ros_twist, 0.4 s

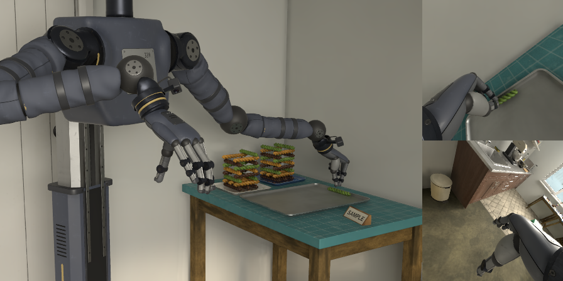R 490 -307 284, 0 0 -100, 100 0 0, 96, tips 15 -12 123, 21 106 124, 4 106 125, -13 107 122, -28 104 102. L 342 804 44, 0 0 -100, -40 -91 1, 0, tips 15 -40 124, 17 -51 125, 6 -44 70, -9 -40 62, -21 -40 56. Base. Camera 1151 -1181 541, -56 81 -16, 82 57 0

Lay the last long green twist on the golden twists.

right_twist: {linear: {x: 0.000, y: 0.000, z: 0.000}, angular: {x: 0.00, y: 0.00, z: 0.00}}
right_gripper: {position: 0.096}
right_thumb: {thumb_x: 0.000, thumb_y: 0.000, thumb_z: 0.000}
right_index: {index_x: 0.000, index_y: 0.000, index_z: 0.000}
right_middle: {middle_x: 0.000, middle_y: 0.000, middle_z: 0.000}
right_ring: {ring_x: 0.000, ring_y: 0.000, ring_z: 0.000}
right_little: {little_x: 0.000, little_y: 0.000, little_z: 0.000}
left_twist: {linear: {x: 0.004, y: 0.005, z: -0.021}, angular: {x: 0.01, y: -0.02, z: -0.02}}
left_gripper: {position: 0.000}
left_thumb: {thumb_x: 0.000, thumb_y: 0.000, thumb_z: 0.000}
left_index: {index_x: 0.000, index_y: 0.000, index_z: 0.000}
left_middle: {middle_x: 0.003, middle_y: 0.000, middle_z: -0.001}
left_ring: {ring_x: -0.002, ring_y: 0.000, ring_z: -0.003}
left_little: {little_x: 0.000, little_y: 0.000, little_z: 0.000}
cmd_vel: {linear: {x: 0.000, y: 0.000}, angular: {z: 0.000}}
